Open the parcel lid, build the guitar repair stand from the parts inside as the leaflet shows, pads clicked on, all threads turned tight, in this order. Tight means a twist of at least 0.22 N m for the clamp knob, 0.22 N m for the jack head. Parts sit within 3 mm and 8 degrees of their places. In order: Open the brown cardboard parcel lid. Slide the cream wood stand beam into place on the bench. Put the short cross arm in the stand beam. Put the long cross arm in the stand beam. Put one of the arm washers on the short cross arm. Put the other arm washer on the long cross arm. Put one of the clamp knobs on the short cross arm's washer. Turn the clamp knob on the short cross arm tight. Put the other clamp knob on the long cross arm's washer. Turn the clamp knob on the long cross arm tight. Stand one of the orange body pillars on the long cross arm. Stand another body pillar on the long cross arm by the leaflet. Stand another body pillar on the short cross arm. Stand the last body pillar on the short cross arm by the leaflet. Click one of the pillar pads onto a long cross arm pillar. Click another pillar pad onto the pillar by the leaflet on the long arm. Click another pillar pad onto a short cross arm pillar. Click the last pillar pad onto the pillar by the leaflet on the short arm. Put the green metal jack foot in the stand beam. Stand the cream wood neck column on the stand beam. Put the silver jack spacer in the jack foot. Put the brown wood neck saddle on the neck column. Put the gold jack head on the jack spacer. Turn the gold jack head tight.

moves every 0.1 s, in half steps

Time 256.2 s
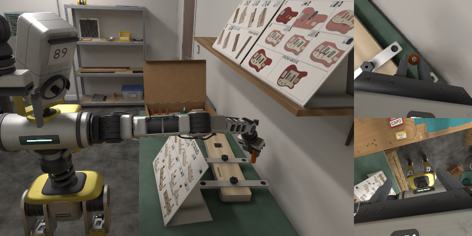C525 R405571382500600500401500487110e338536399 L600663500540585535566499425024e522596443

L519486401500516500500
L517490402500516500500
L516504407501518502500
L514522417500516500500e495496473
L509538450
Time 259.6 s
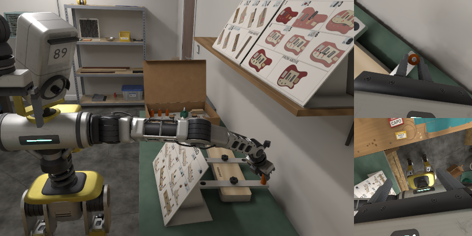C525 R405571382500600500401500487110e338536399 L605675476545585529554500416024e521598432

hold
hold
hold
hold
L500500500500500500510
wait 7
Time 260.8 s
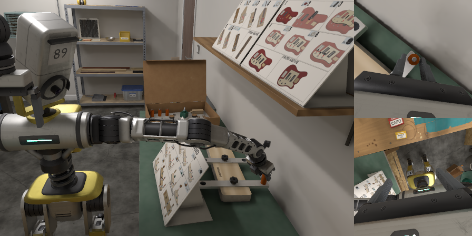C525 R405571382500600500401500487110e338536399 L605675476545585529554500416034e521598432

L500476500
L500448500
L497422499
L493410504
L475418516499492503500
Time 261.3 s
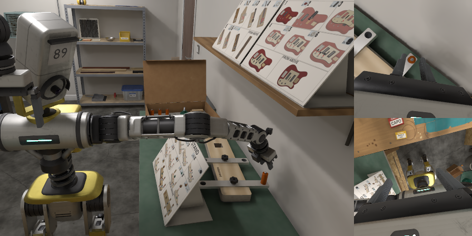C525 R405571382500600500401500487110e338536399 L604658476545585529555500416034e519590428

L453440530497484504500e484450484
L432476542494476506500
L418506551494470506500
L411520555494468506500
L409524554492468507500
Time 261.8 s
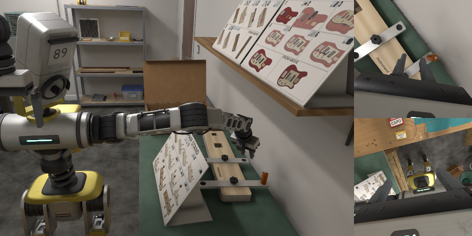C525 R405571382500600500401500487110e338536399 L583655488533588533574498433034e515581424

L407526555493468508500
L409526554495468507500e500492509
L410526553494468506500
L416524550492470507500
L432518542494476506500
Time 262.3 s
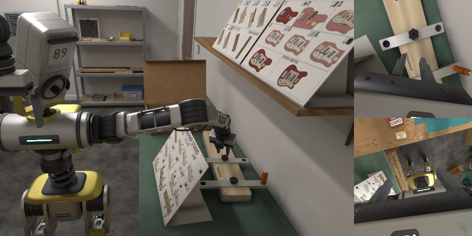C525 R405571382500600500401500487110e338536399 L559661502518592535590499457034e515579427

L450514529497482504500
L474508514499490503500
L491502505
hold
hold
B498500500
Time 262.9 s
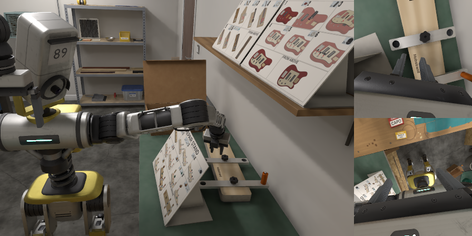C525 R405571382500600500401500487110e338536399 L554663505514593535593500462034e516580428

B493500500
B486500500
B477500500
B469500500
B462500500
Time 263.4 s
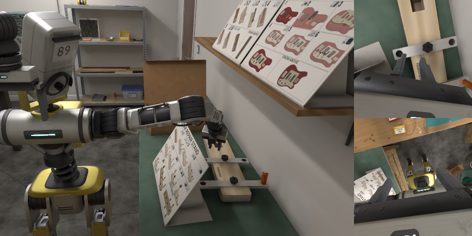C525 R404571393500600500401500487110e337536408 L552663516514593535593500462034e515580438

B457500500
B451500501
B445500501
B440500500
B436500500
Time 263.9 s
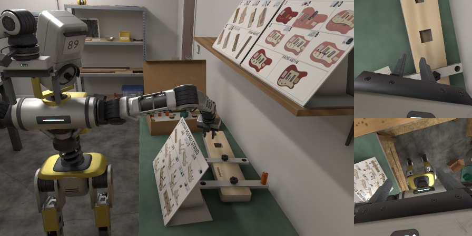C525 R400571422500600500401500487110e333536436 L548663545514593535593500462034e511580465

B433500500
B431500500
B430500500
B429500501
B429500501
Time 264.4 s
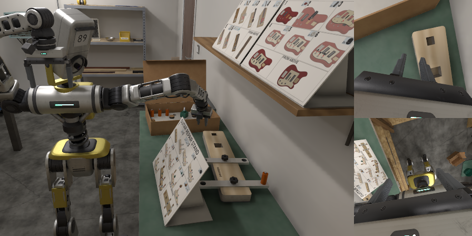C525 R395571460500600500401500486110e328536473 L543663583514593535593500462034e506580503

B430500500
B432500500
B435500500
B439500501
B443500501
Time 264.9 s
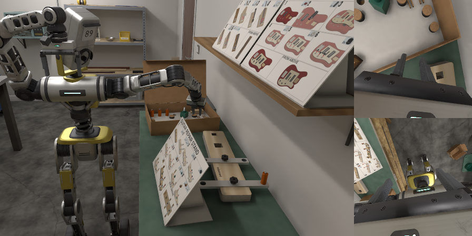C525 R390571495500600500401500486110e324536509 L538663619514593535593500463034e501580539

B448500500
B454500500
B460500500
B466500500
B474500500
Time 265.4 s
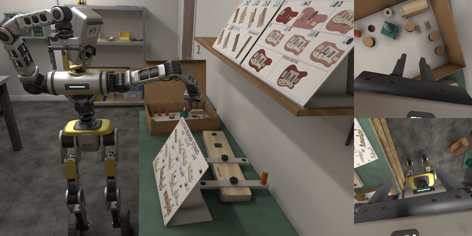C525 R387571518500600500401500486110e320536533 L535663641514593535593500463034e498580563

B482500500
B489500500
hold
hold
hold
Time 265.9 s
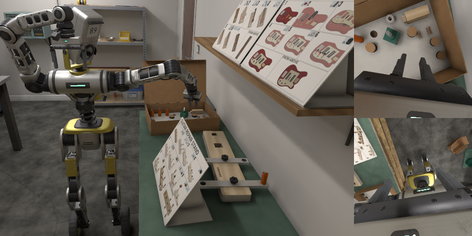C525 R387571521500600500401500486110e319536539 L534663645514593535593500463034e497580568

hold
hold
hold
hold
L481502510498492501500
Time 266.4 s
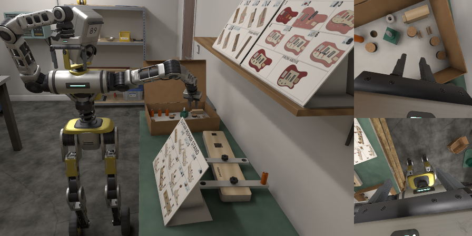C525 R387571521500600500401500486110e319536538 L534663645514593535593500463034e497580568

L459506524496484500500
L437508536493476499500
L425510542491470500500
L420510545489468501500
L415512545489468501500
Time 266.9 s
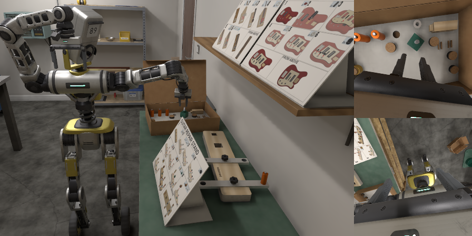C525 R387571521500600500401500486110e319536539 L515665655505595530599498488034e499581574

L416510547492468502500
L418510546492468502500
L420510545489468501500
L425510542491470500500
L441506534494476501500
